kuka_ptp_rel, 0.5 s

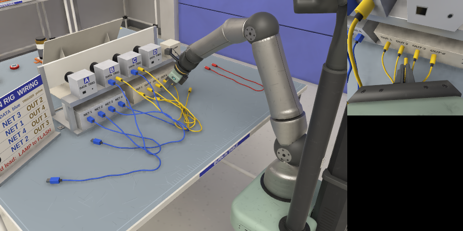R joints 3 21 -9 105 49 31 -71, 642 -32 68, 57 24 -79, 39 -92 0, 4. Torso joints 408. Base. Camera -270 861 752, 58 -60 -54, -73 -68 -2

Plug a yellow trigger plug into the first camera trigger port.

PTP_REL {A1 -4.64, A2 -0.23, A3 -2.76, A4 1.31, A5 -2.18, A6 -5.39, A7 9.27}
GRIP(6.8)
